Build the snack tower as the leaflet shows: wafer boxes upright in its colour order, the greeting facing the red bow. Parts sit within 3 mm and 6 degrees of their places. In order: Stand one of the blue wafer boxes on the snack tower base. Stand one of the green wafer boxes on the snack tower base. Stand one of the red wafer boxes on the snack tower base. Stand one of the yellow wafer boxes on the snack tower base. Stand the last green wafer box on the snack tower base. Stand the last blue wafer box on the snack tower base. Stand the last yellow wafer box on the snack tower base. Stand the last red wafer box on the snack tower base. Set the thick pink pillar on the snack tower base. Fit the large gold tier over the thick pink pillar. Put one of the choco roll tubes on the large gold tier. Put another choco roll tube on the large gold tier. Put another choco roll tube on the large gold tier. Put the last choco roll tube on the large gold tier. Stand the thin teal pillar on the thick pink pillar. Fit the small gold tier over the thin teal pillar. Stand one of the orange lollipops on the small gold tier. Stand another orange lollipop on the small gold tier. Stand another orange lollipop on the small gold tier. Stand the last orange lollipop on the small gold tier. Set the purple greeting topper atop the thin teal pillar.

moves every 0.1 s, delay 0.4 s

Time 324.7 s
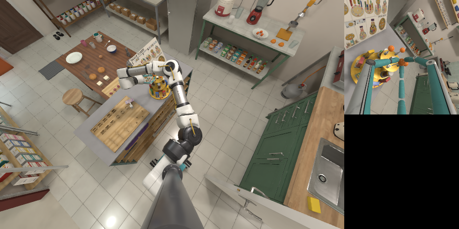C568 R460702429555549567583466457017t500485700i513508700m486508700e502630375 E450568

R500503499498500500500i490495496m510492495
R500506500497500499500
R500508500497500499500
R499507499
R500505498
R500504498i492494497m512493496
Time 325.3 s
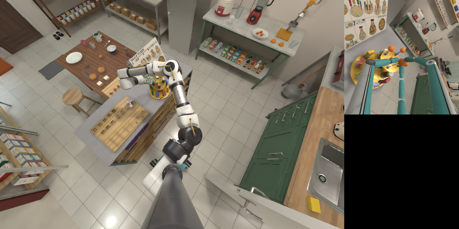C568 R460702429555549567583466457017t500485700i513508699m486508700e503631375 E450568

hold
hold
R500500499t500509497i491493496
hold
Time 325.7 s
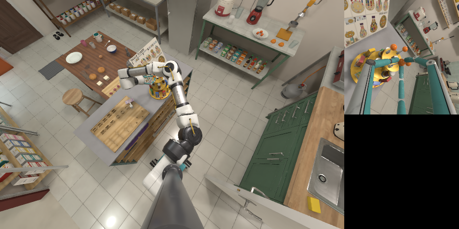C568 R460705429556551566583464458017t500485700i512508699m485507699e502632375 E450568

hold
R500502497
R500505497502500499500
R500508496
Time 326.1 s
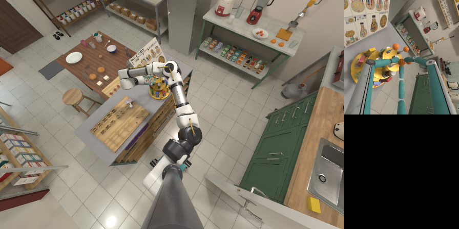C568 R460706429556551566583464458017t500485700i513508699m486508699e502633375 E450568

R500508496503500498500
R500506497
hold
hold
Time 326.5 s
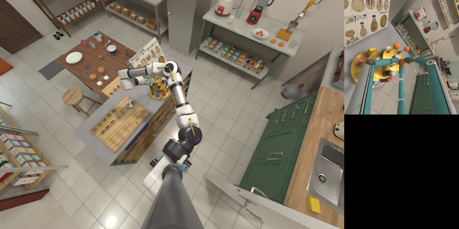C568 R460707429556550566583464458017t500486699i513508699m486508699e501633376 E450568

hold
hold
hold
Rt500505498i495497498m506496498
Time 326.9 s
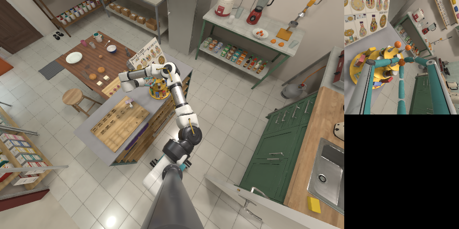C568 R460710429557548567582464457017t500486699i513508699m486508699e500635375 E450568

Rt500501500i499500500m501500500
Rt500499500i501500500m499500500
Rt500498500i501500500m499500500
Rt500498500i502501500m498501500
Rt500498500i502501500m498501500
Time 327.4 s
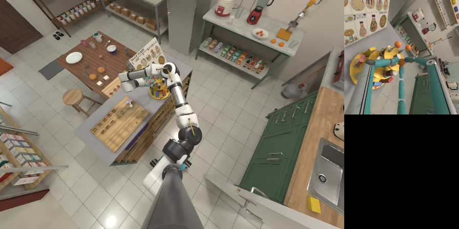C568 R460710429557548567582464457018t500485699i513508699m485508699e499635375 E450568

Rt500496500i503502500m497502500
Ri502501500m499501500
hold
Ri501500500
hold
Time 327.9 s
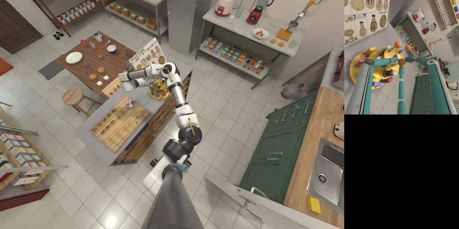C568 R460710429557548567582464457024t500483700i515509699m483509700e499635375 E450568

hold
R493492490
R486486481500500501500
R476486473497501505500
R472491469493502511500e491493496
R467501468489503515500e491491495
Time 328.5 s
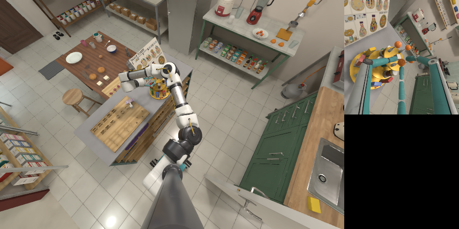C568 R460710429557548567582464457029t500479700i518510700m482510700e499635375 E450568

R466508467487504518500e492496497
R464513467487505519500e495503499
R464516466486506519500e497510501
R464518466486506519500e496512501
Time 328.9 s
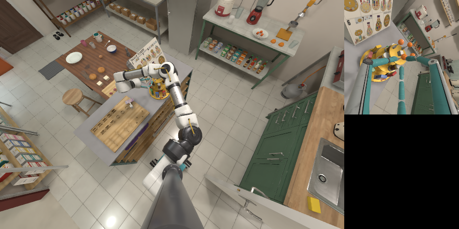C568 R452707421554555564584468457029t500479700i518510700m482510700e497633374 E450568

R464518466485506519500
R464518467485506519500
R464518467485507519500
R465519467484507518500
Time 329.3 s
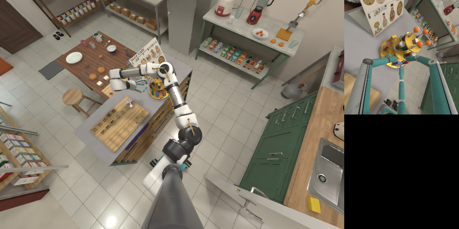C568 R440713409543574551588479456029t500479700i518510700m482510700e494632373 E450568

R465519467484507517500
R465520467484507517500
R465521467484508517500
R465525468484508517500
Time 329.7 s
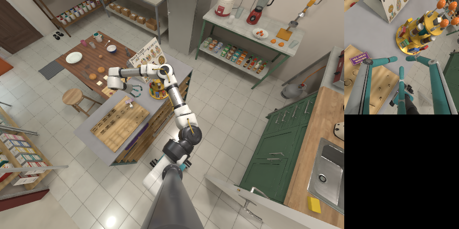C568 R427720397529589534587490452029t500479700i518510700m482510700e493637374 E450568

R468529470484507515500
R475531477488505511500
R484529484492503508500
R492519491
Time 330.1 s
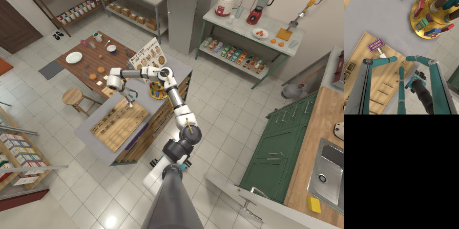C568 R414728385513598515584497446029t500479700i518510700m482510700e493644374 E450568

hold
hold
hold
hold
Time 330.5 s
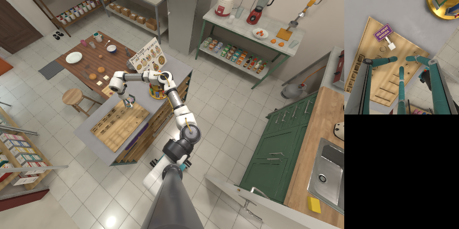C568 R405739377501600501581500441029t500479700i518510700m482510700e492652374 E450568

B504500500
B517500500
B533500500
B545500500
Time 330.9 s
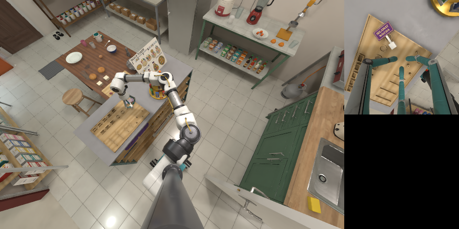C568 R404740376500600500581500441029t500479700i518510700m482510700e493654374 E450568

B549500500
B546500500
R502497497 B535500500
B518500500
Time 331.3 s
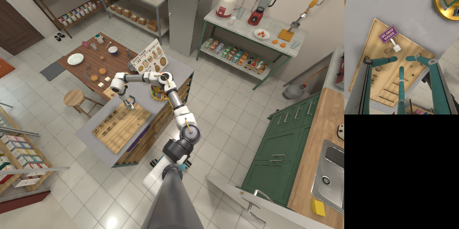C568 R403740377500600500581501441029t500479700i518510700m482510700e493654374 E450568

hold
hold
hold
hold
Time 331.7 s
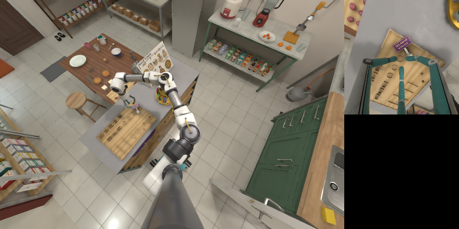C568 R405741376500600500581500441029t500479700i518510700m482510700e494654373 E450568

hold
hold
hold
hold
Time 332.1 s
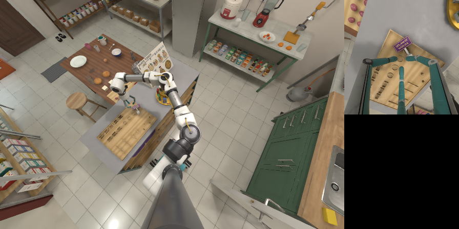C568 R404740377500600500581500441029t500479700i518510700m482510700e493654375 E450568

hold
R501496500500503500500t500496500i504502500m496502500
R502494502499507500500t500490500i508505500m492505500
R504496506498512499500t500486500i512507500m488507500
R505502509496516499500t500484500i514508500m486508500
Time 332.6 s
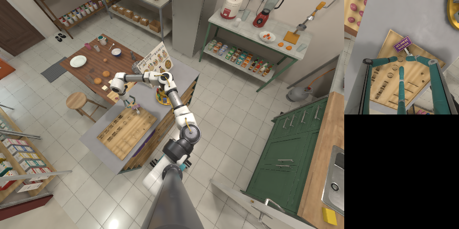C568 R404740376500600500581500441029t500479700i518510700m482510700e493654374 E450568

R506508511496519498500i510506500
R506514512496520498500
R506522512496521497500
R505533511496520497500
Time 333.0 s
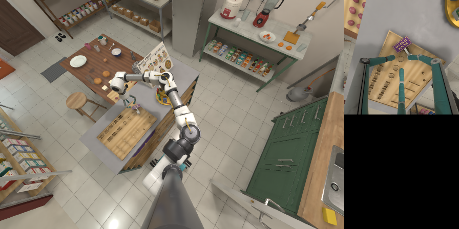C568 R405739378500600499577500436048t500469700i526515700m474515700e493654375 E450568

R504543508497516498500
R503548506499511499500
R502544503500507500500
R502534501
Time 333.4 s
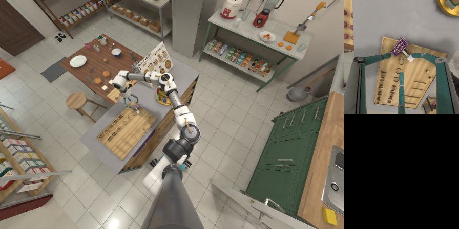C568 R407744382502600494560494420070t500458700i536521700m464521700e493657374 E450568

R501520499500501500500
hold
hold
hold
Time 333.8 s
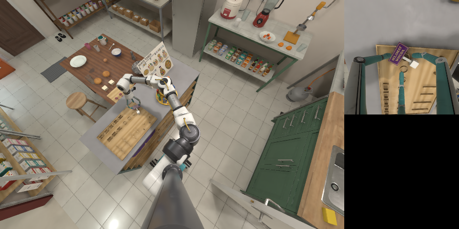C568 R408759384503600491547490412070t500458700i536521700m464521700e491665372 E450568

hold
R501505498502500501500t500498500i502501500m498501500
R501511497503500501500
R502514496
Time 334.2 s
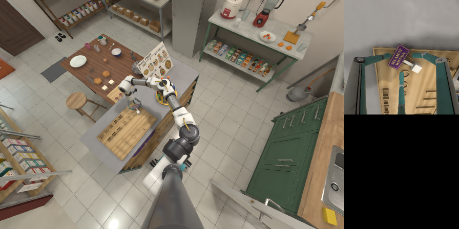C568 R408765384503599490546490412070t500458700i536521700m464521700e490668372 E450568

R501513497
R501512498
R500511498
R500507498
hold
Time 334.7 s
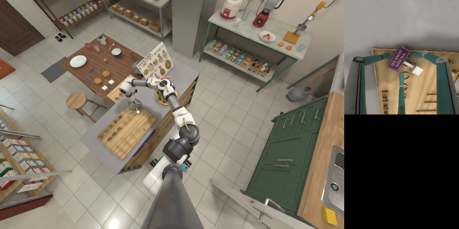C568 R408768384502600493546492412073t500457700i537522700m463521700e491669372 E450568

hold
R501500499t500503500i498499500m503499500
Rt500508500i493496500m507496500
Rt500512500i490494500m511494500
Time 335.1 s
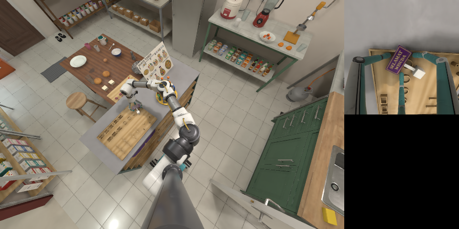C568 R408772384502600493546493412074t500457700i537522700m463521700e490671371 E450568

R501500498500500500500t500512500i489494500m511494500
Rt500500499i489494500m505497500
Rt500502500i495496500m501498500
Rt500507498i499497498m504495498
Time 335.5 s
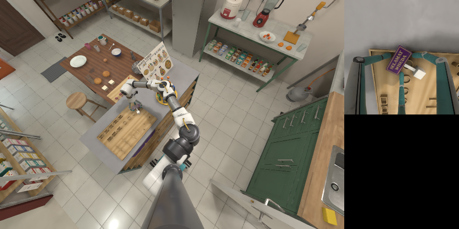C568 R408772384502600493546493412068t500459700i535520700m466520700e490671371 E450568

Rt500513498i496495498m510492497
Rt500516497i492492497m513490496
Rt500513498i491491497m510490497
Rm507490497
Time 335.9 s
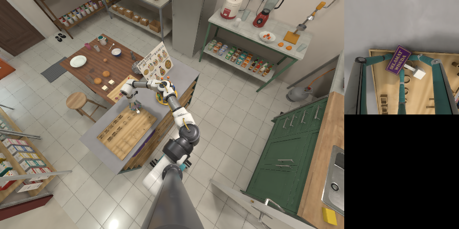C568 R408772384501600493546493412053t500462699i525516700m474517700e490671371 E450568

Ri496492498m506489497
Ri497492499
hold
Ri497491499m505489498
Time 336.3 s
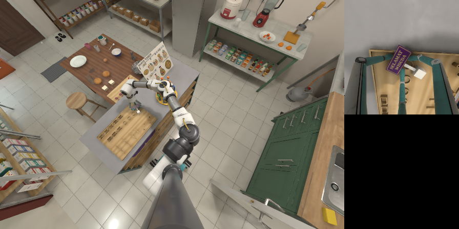C568 R408772384501600493546493412047t500463699i522515698m478516699e490671371 E450568

R500493498
R500482498
R499472495498496503500i498491498m504488497
R498468491495491506500
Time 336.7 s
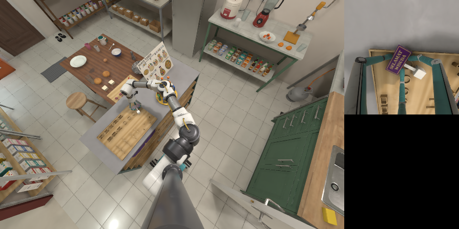C568 R408772384501600493546493412047t500463699i522515699m478515699e490671371 E450568

R498473487492486509500
R497480485491484511500t500515497i499491498m503489498
R497487484491483512500
R497491483491483513500
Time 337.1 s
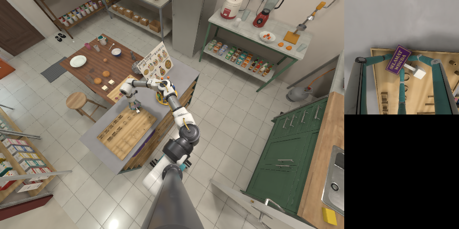C568 R408768384501600493547493412048t500463699i522514699m477515699e492669372 E450568

R498494483491483513500
R497495483492483514500
R497496483493483515500
R497495483493483515500
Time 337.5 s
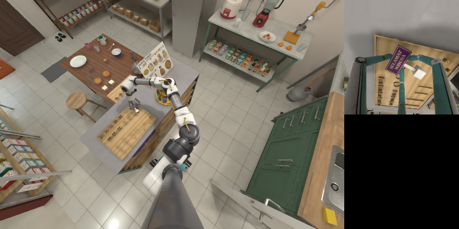C568 R406761379492598483562492422048t500462699i523514698m477514698e498669374 E450568

R497495482493483516500
R496495483494484516500
R497496483495485517500
R497496483495485517500
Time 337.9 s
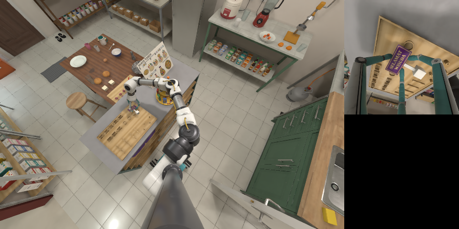C568 R405759373481594471578496437048t500462699i523514698m477514698e504673375 E450568

R497496483495485517500
R496496483496486518500
R496497483496486518500
R497497482496487519500
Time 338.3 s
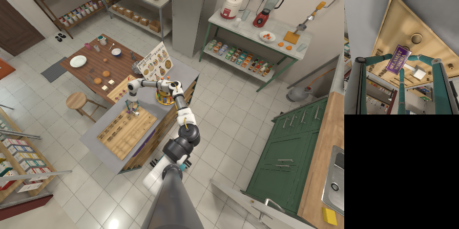C568 R403757366471587460588507453048t500462699i523514698m477514698e509678375 E450568

R497497482497487519500
R497497483497488520500
R496496483498488520500
R496496482498489521500
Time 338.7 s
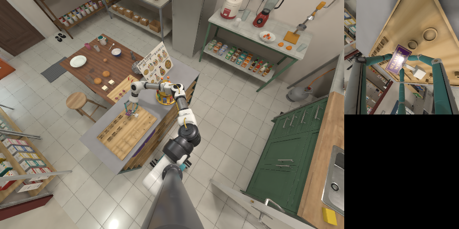C568 R401756360462578450592524468048t500462699i523514698m477514698e513683373 E450568

R496496482498489521500i499491499
R496497482499490521500
R496497482499490521500
R496497482499491521500
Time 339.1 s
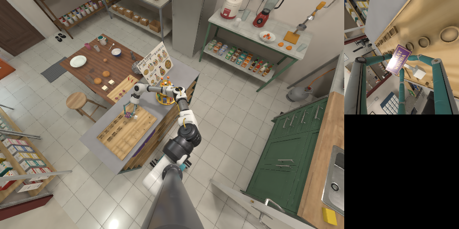C568 R399754355454566441588543480048t500462699i523514698m477514698e517690371 E450568

R496497482499492522500
R496498482500493522500e503521487
R496498481500493523500
R496498481500494523500
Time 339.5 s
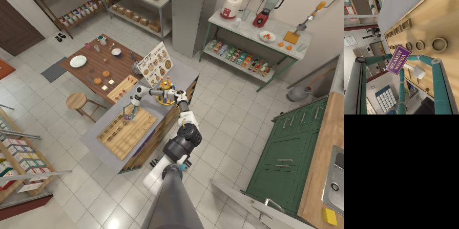C568 R397753348447553434577563490048t500462699i523514698m477514698e519697368 E450568

R495498481500495523500
R495497482500495523500
R495497481501496523500
R495497482501497523500
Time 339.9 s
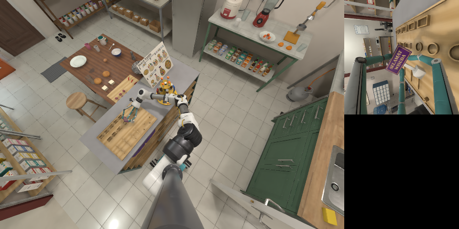C568 R395751342442539428559581496048t500462699i523514698m477514698e520704363 E450568

R496499481501497522500
R496501481501498522500
R496504484501499520500
R497509487501500515500
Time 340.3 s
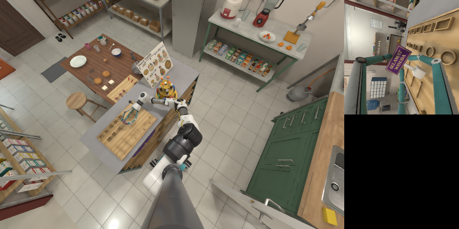C568 R393749337438523425536593499048t500462699i523514698m477514698e519712357 E450568

R498509491500500510500
hold
hold
hold
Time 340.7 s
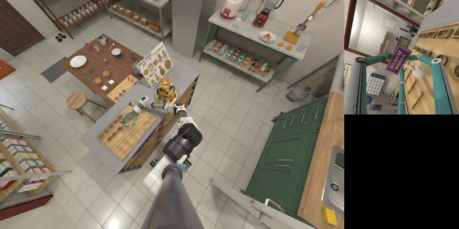C568 R392749331437508423511599501048t500462699i523514698m477514698e517720350 E450568

hold
Re500494506
Re500488513
Re501482519
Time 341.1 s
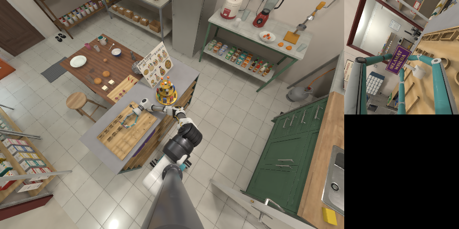C568 R391751329436502423502600501048t500462699i523514698m477514698e515723347 E450568

Re501479522
Re500478522
Re498477522
Re497476520
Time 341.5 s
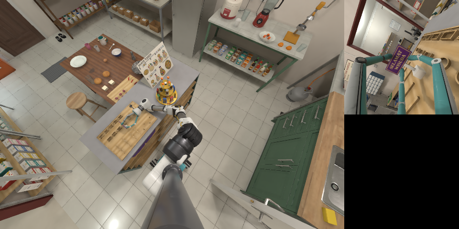C568 R391751329436502423502600501048t500462699i523514698m477514698e515721349 E450568

Re495476519
Re494476518
Re492476517
R500499499501500499500e492476516
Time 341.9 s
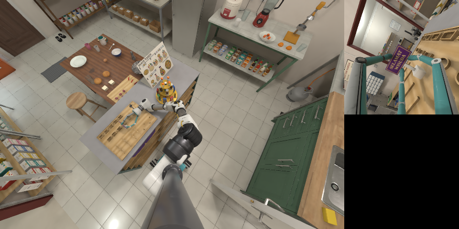C568 R391751329436502423502600500048t500462699i523514698m477514698e515714356 E450568

Re489475515
Re487473515
Re485474513
Re484474512
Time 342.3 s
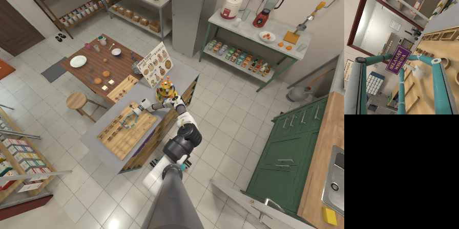C568 R391751329436502423502600500048t500462699i523514698m477514698e514706362 E450568

Re483475510
hold
hold
hold
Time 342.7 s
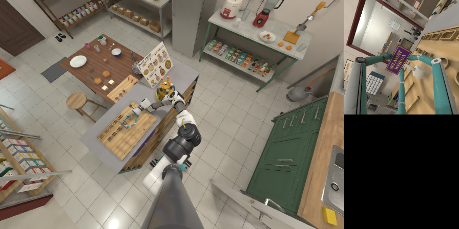C568 R391751329436502423503600501048t500462699i523514698m477514698e510697367 E450568

hold
R500500499
R500503498
R500507498501500500500e494503497
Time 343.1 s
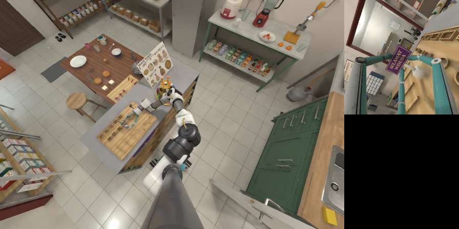C568 R391751329436503423503600501048t500462699i523514698m477514698e506691369 E450568

R500509498
R500508498
R500508498
R500506498
hold
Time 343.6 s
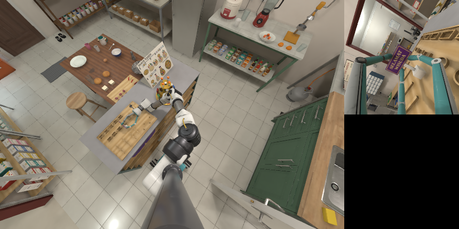C568 R391752329436503423503600501048t500462699i523514698m477514698e506691369 E450568

R500501498
hold
hold
hold
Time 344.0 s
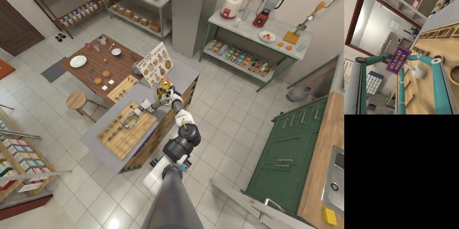C568 R391756329436503423503600502048t500462699i523514698m477514698e504693368 E450568

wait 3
R501500498
hold
hold
Rt500508499i499496500m501495500
Rt500501500i500501500m500501500
Rt500499500i501501500m499501500
R500499499t500499500i502501500m498501500
Rt500499500i503501500m497501500
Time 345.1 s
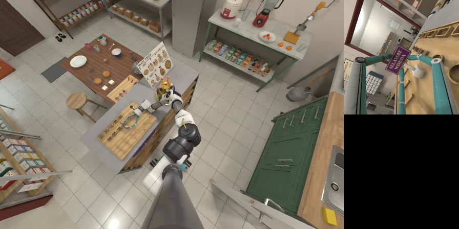C568 R391756329436503423503600502048t500462699i523513698m478514698e504693368 E450568

Rt500498500m497501500
Rt500492499i511507500m488506500
Rt500491500i513508501m487507501
Rt500496500
Rt500501500m495502500
Rt500504500
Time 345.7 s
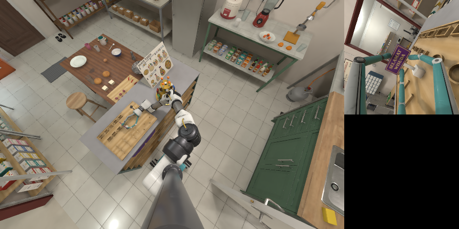C568 R391757329436503423503600502055t500458700i526515699m475516699e504693368 E450568

Rm499500500
Rt500502500
hold
hold
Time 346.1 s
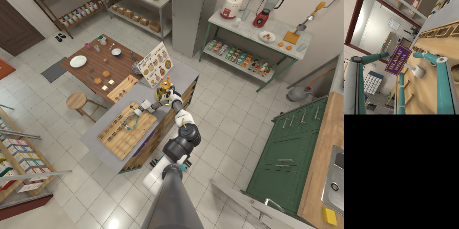C568 R391756329436503423503600502079t500451699i539522699m462523699e504693368 E450568

hold
hold
hold
hold
